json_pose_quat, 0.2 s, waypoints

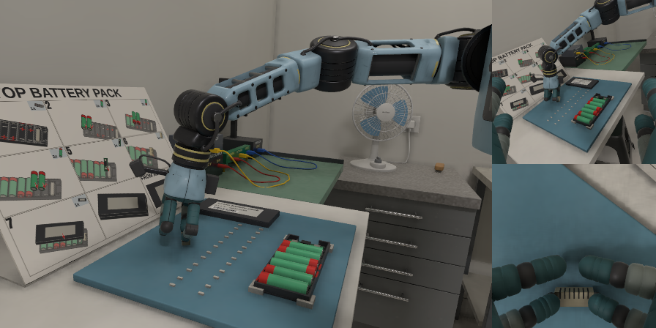R 620 -40 18, 20 6 -98, 28 -96 0, 8, tips 19 -13 106, 19 11 105, -19 19 109, -19 -19 109. L 312 329 289, 35 -94 -7, -91 -32 -26, 112, tips 19 66 131, 19 -66 131, -19 -66 131, -19 66 131. Base. Camera 474 488 276, 5 -97 -22, -100 -6 4
{"right": {"position": [0.620, -0.040, 0.018], "rotation": [0.017, -0.984, -0.142, -0.104], "gripper": 0.008, "thumb": [0.019, -0.013, 0.106], "index": [0.019, 0.011, 0.105], "middle": [-0.019, 0.019, 0.109], "ring": [-0.019, -0.019, 0.109]}, "left": {"position": [0.312, 0.329, 0.289], "rotation": [0.312, 0.539, -0.494, 0.607], "gripper": 0.112, "thumb": [0.019, 0.066, 0.131], "index": [0.019, -0.066, 0.131], "middle": [-0.019, -0.066, 0.131], "ring": [-0.019, 0.066, 0.131]}, "base": [0.000, 0.000, 0.000]}

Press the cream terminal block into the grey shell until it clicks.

{"right": {"position": [0.620, -0.040, 0.044], "rotation": [0.013, -0.984, -0.143, -0.102], "gripper": 0.007, "middle": [-0.019, 0.010, 0.104], "ring": [-0.019, -0.010, 0.104]}, "left": {"position": [0.312, 0.328, 0.289]}, "base": [0.000, 0.000, 0.001]}
